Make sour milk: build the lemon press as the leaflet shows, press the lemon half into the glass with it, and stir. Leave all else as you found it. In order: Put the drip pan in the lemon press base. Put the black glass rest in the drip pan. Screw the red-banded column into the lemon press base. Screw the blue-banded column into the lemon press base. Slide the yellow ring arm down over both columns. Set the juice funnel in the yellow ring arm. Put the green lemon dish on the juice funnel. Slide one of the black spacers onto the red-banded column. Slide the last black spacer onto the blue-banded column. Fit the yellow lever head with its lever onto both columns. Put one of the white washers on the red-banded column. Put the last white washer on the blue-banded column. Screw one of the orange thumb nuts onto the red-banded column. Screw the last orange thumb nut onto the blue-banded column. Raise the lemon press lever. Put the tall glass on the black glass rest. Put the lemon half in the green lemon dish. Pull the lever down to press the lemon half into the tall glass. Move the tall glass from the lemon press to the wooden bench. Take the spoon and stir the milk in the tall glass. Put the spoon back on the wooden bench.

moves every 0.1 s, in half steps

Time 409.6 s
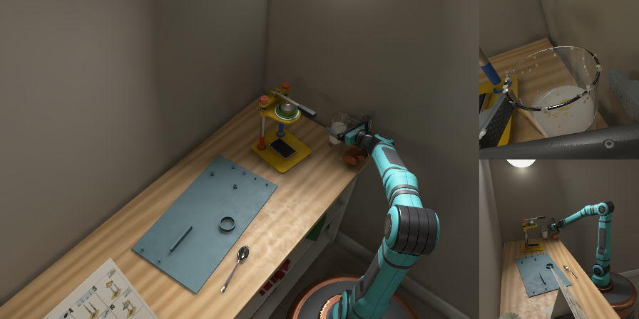C551 R599809549445525580583500557105

hold
R506494487
R517488471
R530482452
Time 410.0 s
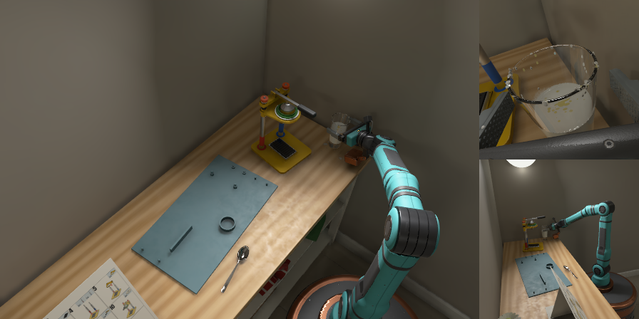C551 R600808547445525580582500557105

R538478439
R543476432500500498460
R543476430500500498460
R537478433504498487460
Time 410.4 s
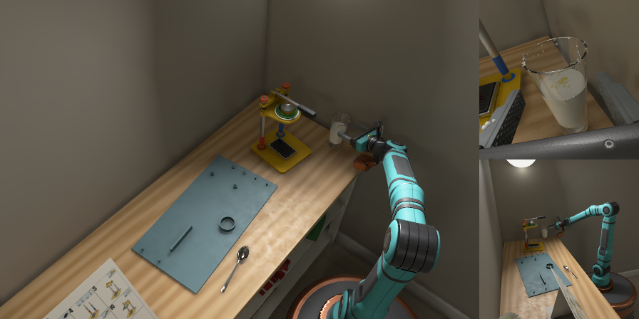C551 R608805536445526580582499557069

R522488441510490466460
R500496443517480444473
R477506439520470426500
R455510427522462419500
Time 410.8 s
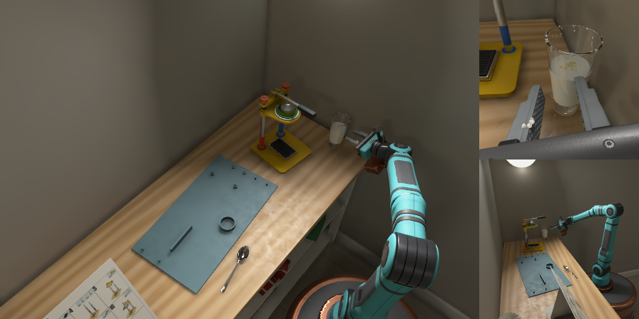C551 R607805526446536576570469564034

R435516416522456417500
R421518408521450419500
R410522402519444422500
R403522397520438426500
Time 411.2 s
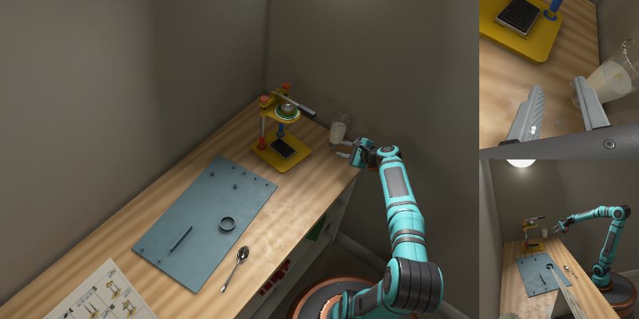C551 R594808511446552566527437573034

R398522394520434430500
R396520392521430433500
R393520389522426437500
R391520387522424441500
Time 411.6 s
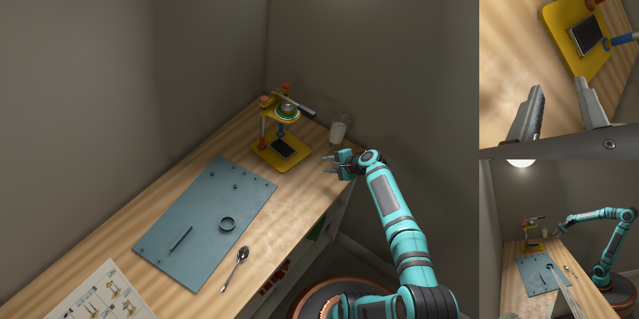C551 R577812493446566551471428563034

R391518387523422447500
R393516389524420451500
R395514388524420453500
R398516392525420457500
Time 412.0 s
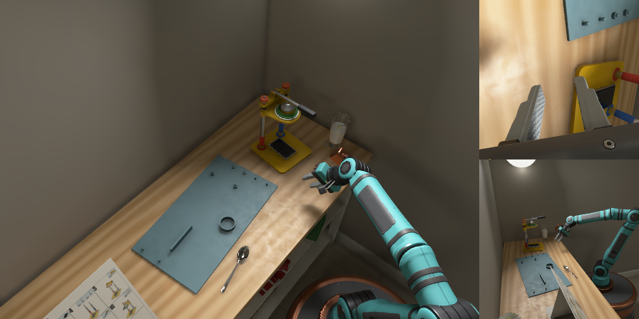C551 R559815475447576537429436529034

R401514395526422461500
R406512401524424465500
R408510402525424467500
R410508402525424467500
